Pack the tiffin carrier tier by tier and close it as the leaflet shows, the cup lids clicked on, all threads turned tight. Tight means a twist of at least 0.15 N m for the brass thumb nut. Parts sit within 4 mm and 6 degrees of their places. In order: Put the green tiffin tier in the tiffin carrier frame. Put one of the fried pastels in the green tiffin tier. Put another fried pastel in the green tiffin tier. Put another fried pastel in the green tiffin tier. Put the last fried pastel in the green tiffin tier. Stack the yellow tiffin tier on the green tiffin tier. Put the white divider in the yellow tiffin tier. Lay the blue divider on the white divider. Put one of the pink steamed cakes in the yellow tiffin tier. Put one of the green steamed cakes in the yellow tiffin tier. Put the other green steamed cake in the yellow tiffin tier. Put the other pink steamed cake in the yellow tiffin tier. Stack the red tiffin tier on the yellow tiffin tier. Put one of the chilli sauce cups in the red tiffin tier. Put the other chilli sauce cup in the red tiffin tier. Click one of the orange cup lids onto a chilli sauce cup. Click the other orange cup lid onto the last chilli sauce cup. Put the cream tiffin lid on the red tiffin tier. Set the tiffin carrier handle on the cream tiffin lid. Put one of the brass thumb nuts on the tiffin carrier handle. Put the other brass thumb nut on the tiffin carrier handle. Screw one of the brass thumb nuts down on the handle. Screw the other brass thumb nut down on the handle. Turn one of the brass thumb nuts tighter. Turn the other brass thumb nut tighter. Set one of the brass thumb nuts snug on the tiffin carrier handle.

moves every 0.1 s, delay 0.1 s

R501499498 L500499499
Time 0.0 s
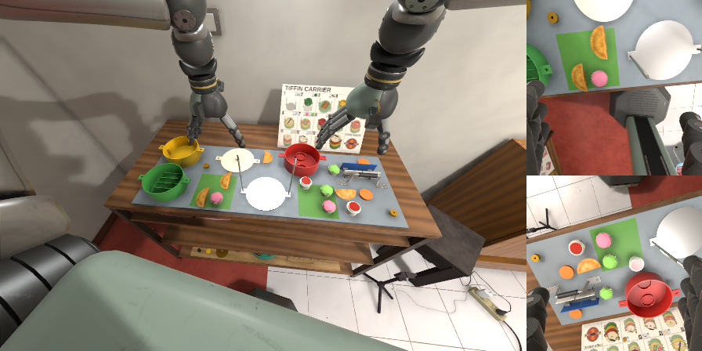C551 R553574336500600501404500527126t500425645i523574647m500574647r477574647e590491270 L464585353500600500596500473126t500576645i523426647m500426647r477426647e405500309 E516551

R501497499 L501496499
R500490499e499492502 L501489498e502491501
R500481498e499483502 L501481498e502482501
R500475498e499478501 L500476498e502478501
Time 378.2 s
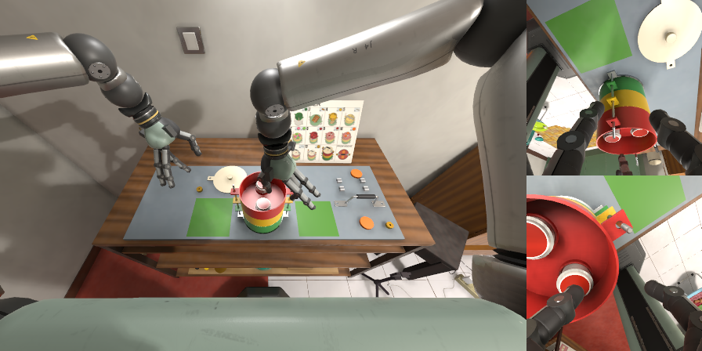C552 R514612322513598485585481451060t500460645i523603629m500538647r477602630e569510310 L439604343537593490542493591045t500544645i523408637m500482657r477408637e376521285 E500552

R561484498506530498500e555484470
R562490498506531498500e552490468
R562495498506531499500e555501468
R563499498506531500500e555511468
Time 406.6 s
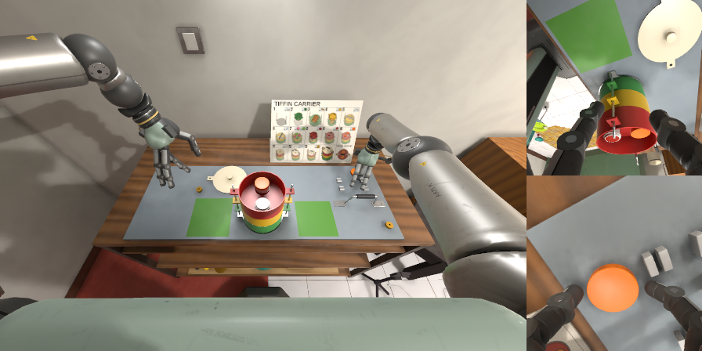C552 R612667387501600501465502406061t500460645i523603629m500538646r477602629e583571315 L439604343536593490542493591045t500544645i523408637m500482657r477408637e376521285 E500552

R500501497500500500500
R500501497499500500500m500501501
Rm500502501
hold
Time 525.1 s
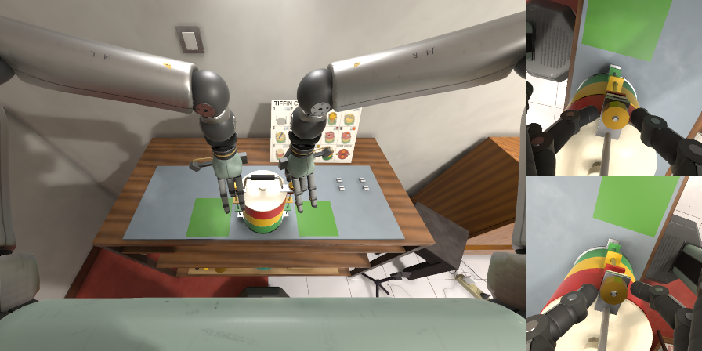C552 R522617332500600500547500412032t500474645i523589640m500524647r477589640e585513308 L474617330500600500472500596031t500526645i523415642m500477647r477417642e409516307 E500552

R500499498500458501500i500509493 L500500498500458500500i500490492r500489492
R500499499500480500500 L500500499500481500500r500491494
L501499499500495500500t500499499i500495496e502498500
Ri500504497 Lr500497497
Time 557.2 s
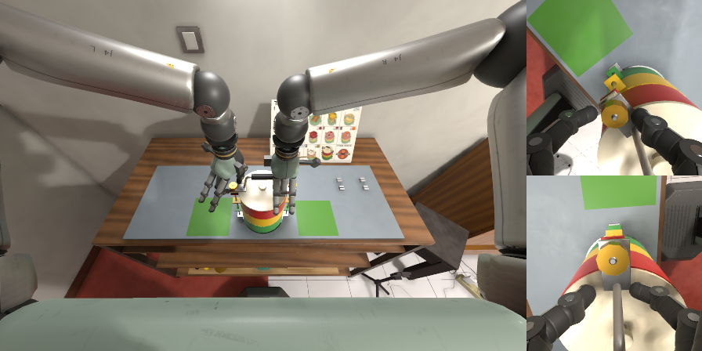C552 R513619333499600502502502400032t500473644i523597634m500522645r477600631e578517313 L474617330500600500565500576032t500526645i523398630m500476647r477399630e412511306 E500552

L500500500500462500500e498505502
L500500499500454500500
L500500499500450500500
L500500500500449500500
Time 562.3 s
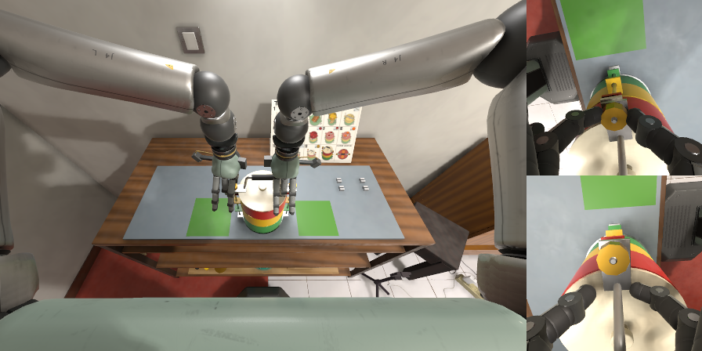C552 R513619333500600502502502400032t500473644i523597634m500523645r477600631e578518312 L474617330500600500525500597019t500520644i523411640m500483646r477421645e411514307 E500552

L502498499500509499500
L502499499500509499500
L501498499500509500500
L501498499500510500500
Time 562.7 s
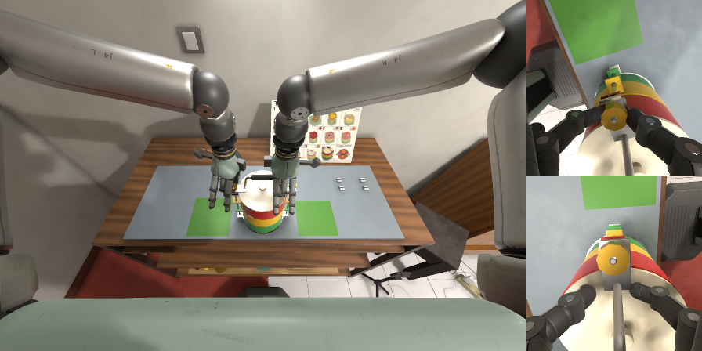C552 R513619333500600502502502400032t500473644i523597634m500523645r477600631e578518312 L474617330500600500538500592019t500520644i523411640m500483646r477421645e411513307 E500552

L502499499500510500500
L502498499500509500500
L501498499500509500500
L501499499500509500500
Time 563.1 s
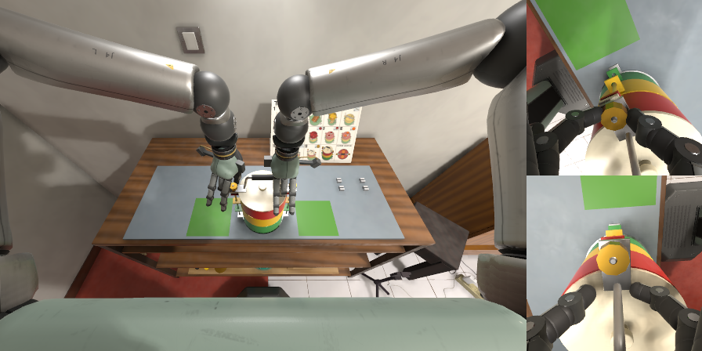C552 R513619333500600502502502400032t500473644i523597634m500523645r477600631e578518312 L474617330500600500551500586019t500520644i523411640m500483646r477421645e411513307 E500552

L501498499500509500500
L501498499500509500500e503495498
L501499499500510500500
L501498499501509500500
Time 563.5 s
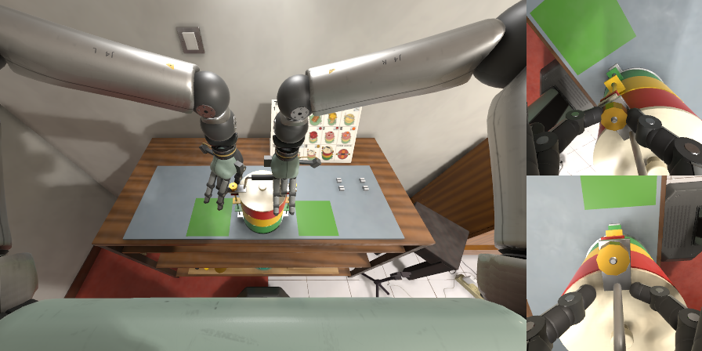C552 R513619333500600502502502400032t500473643i523597634m500523645r477600631e578517312 L474617330500600500562500579019t500520644i523411640m500483646r477421645e412512306 E500552

L501498499501505500500
L501499499500502500500
hold
hold
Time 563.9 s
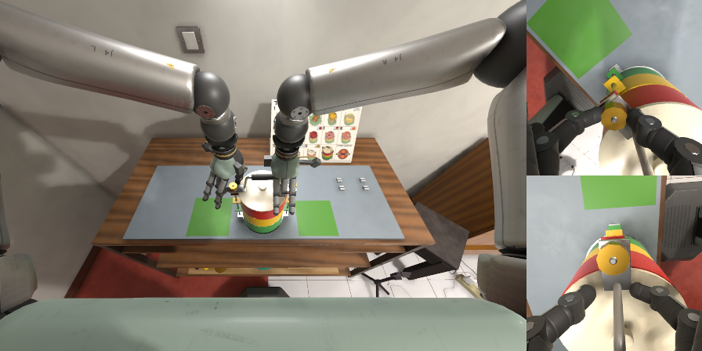C552 R513619333500600502502502400032t500473644i523597634m500523645r477600631e578517312 L474617330500600500568500573019t500520644i523411640m500483646r477421645e412511306 E500552

Lt500486494m500521491
Lt500501500m500501500
Lm500499500
hold
Lt500500499
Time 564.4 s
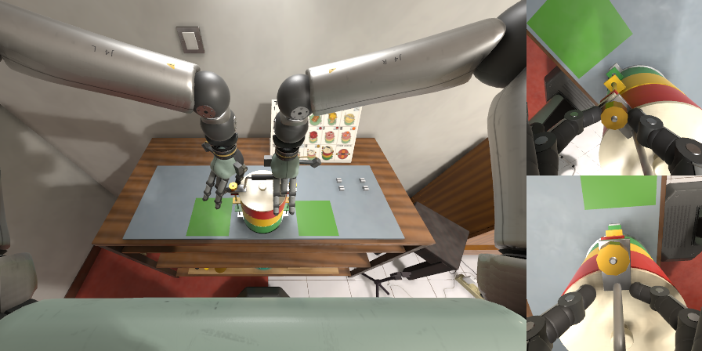C552 R513619333500600502502502400032t500473644i523597634m500523645r477600631e578517312 L474617330500600500568500573024t500522645i523411640m500480646r477421645e412511306 E500552

Lt500501500m500500499
Lt500504500m500497500
Lt500504500
Lt500503500m500498500
Li500494496m500498500r500489494
Li500493495r500484491
Lr500482488
Li500494495r500487491
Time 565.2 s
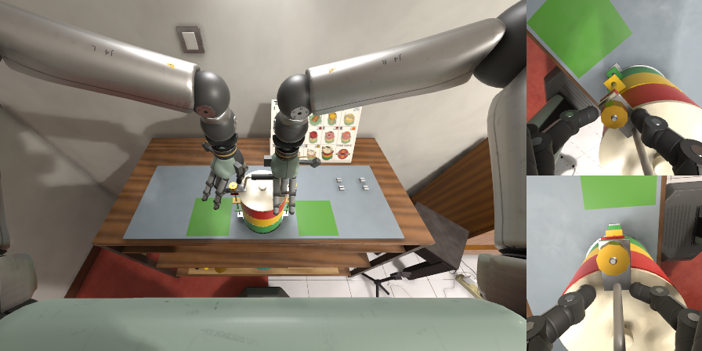C552 R513619333499600502502502400032t500473644i523597634m500523645r477600631e578517313 L474617330500600500568500573031t500526645i523407638m500477646r477413640e412511306 E500552

Li500495496m500499500r500491493
hold
Li500496497r500498498
Li500496496r500498498
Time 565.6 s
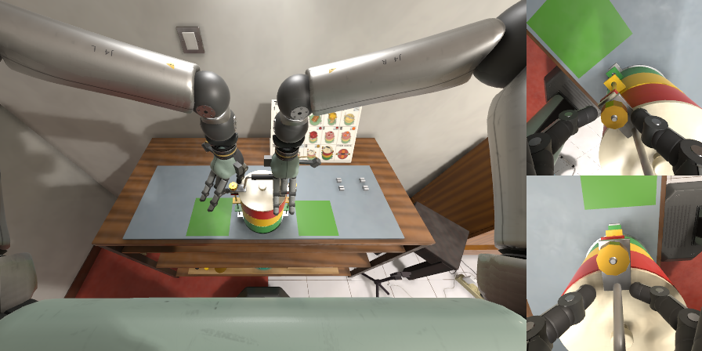C552 R513619333500600502502502400032t500473644i523597634m500523645r477600631e578517313 L474617330500600500568500573032t500526645i523402634m500476646r477399631e412511306 E500552

L500499499500498500500i500496496
L500499499500496500500
L500500500500489500500r500497497
L500500500500479500500
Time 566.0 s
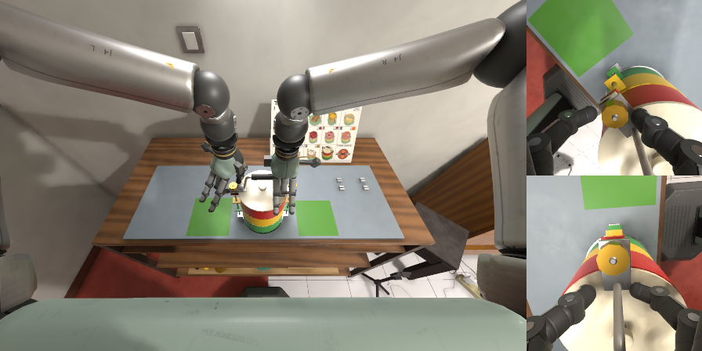C552 R513619333500600502502502400032t500473644i523597634m500523645r477600631e578517313 L474617330500600500565500576033t500526645i523402633m500475646r477400631e412511306 E500552

L501500500500467500500
L501500500500457500500
L500500499500451500500e496507503
L500499499501449500500
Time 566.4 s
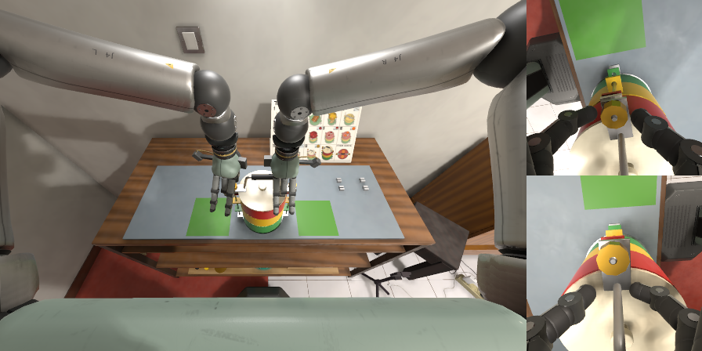C552 R513619333499600502502502400032t500473644i523597634m500523645r477600631e578517313 L474617331500600500516500599033t500526645i523402633m500475646r477400631e411514307 E500552

L500500499501449500500
L501500500500449500500e497509503
L500500500500460500500
L500499500500480500500
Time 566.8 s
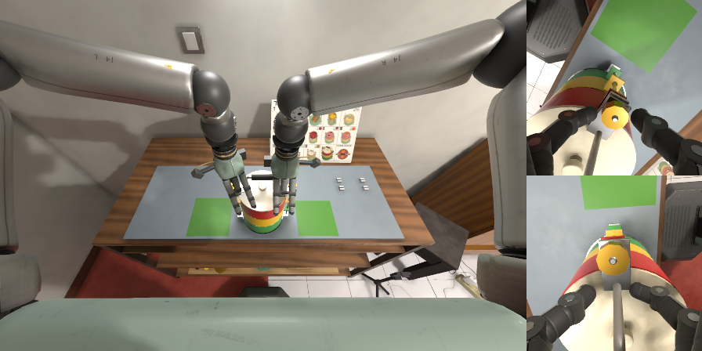C552 R513619333500600502502502400032t500473644i523597634m500523645r477600631e578518313 L474617330500600500445500583033t500526645i523402633m500475646r477400631e409517308 E500552

hold
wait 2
Lt500497500m500503500r500498498
Lt500496500m500504500
hold
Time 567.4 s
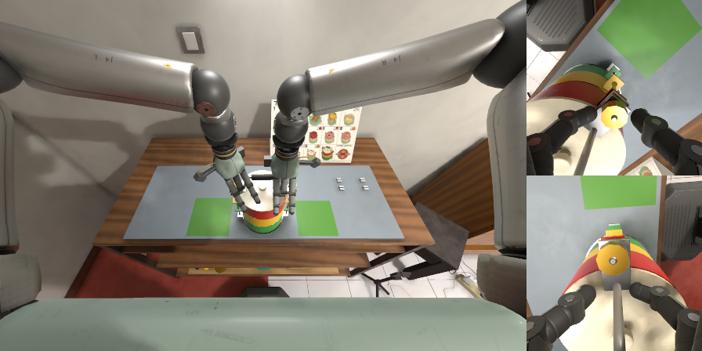C552 R513619333500600502502502400032t500473644i523597634m500523645r477600631e578518313 L474617330500600500437500577032t500525645i523402633m500476646r477400631e409518308 E500552

Lt500496500m500504500r500497497
Lt500496500m500504500
Lt500501500m500504500
Lt500495499i500496497m500508498r500497497
Lt500485494i500499499m500523490r500500499
Lt500475488i500503502m500536480r500503502
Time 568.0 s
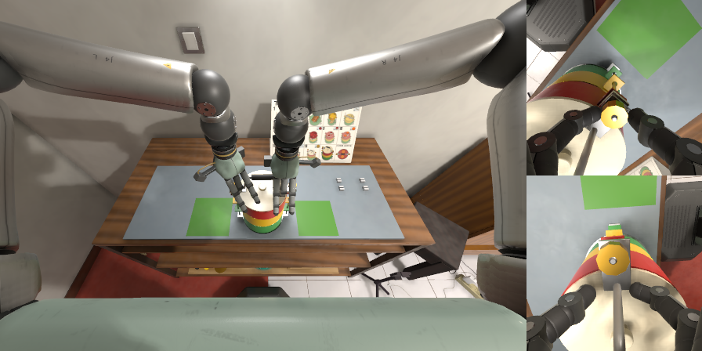C552 R513619333500600502502502400032t500473644i523597634m500523645r477600631e578518313 L474617330500600500437500578024t500522645i523401632m500480647r477401632e409518308 E500552

Lt500473487i500506505m500538478r500505504
L500500500500502500500t500473487i500506505m500538478r500504503
L500500500500506500500i500506505r500503502
L500499499500508500500t500474488i500506504r500502501
